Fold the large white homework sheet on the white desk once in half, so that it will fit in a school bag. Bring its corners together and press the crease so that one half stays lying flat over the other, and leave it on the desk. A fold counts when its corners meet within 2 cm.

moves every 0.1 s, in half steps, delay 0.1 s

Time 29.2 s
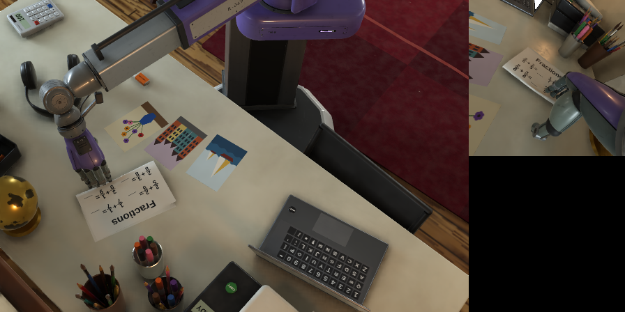C559 R427806425501599516548513413070t515505622i521590623m504591623r488590619l472591604e430749454

R500530500
R500520500
Rm500501500
R499486502
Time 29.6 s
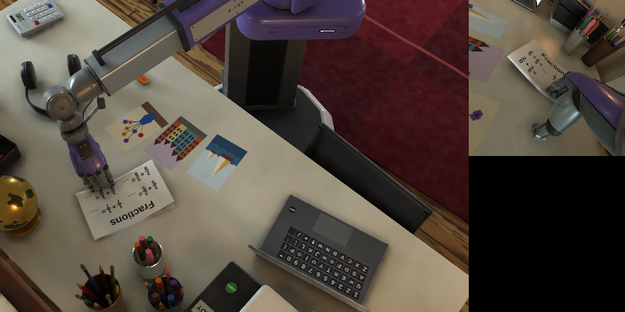C559 R427811425502599515548512413070t515505622i521590623m504589622r488590619l472591604e429753454

R504460505
R527456514
R549470528
R561488534
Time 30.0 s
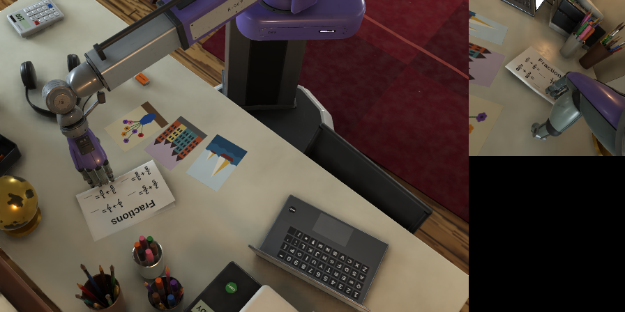C559 R429805426501599516548513413070t515505622i521590623m504590623r488590619l472591604e432748455

R558504532
R536520521
R513532509
R500534500
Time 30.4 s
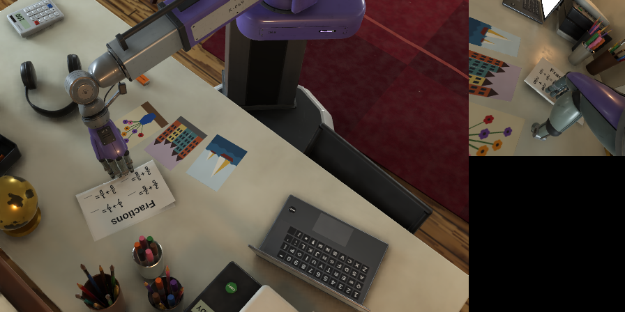C559 R440806432501599516548513413070t515505622i521590623m504590623r488590619l472591604e443748461

R498530499
R500520500
hold
R499486502
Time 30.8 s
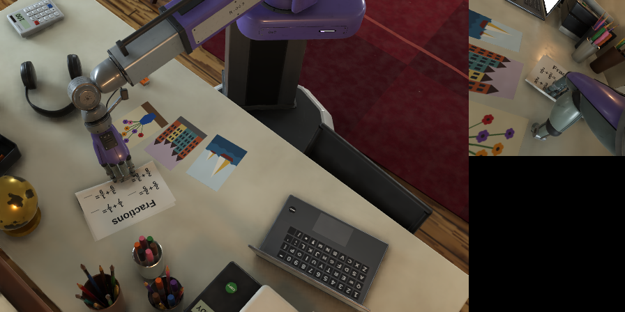C559 R440811432502599515548513413070t515505622i521590623m504589622r488590619l472591604e442753461

R504460505m500501502
R527454514
R547470527
R557490534m500500499
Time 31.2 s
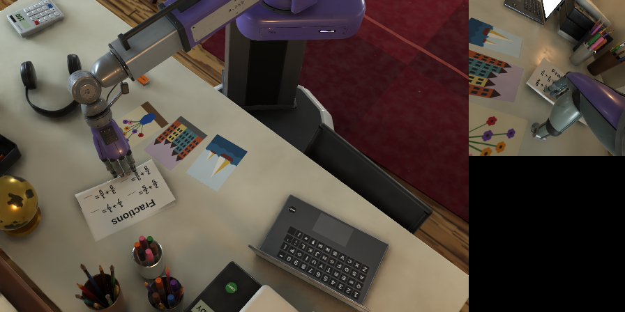C559 R442805433501599516548513413070t515505622i521590623m504590623r488590619l472591604e445748463

R556504531m500500499
R535520520
R512532506
R502534501
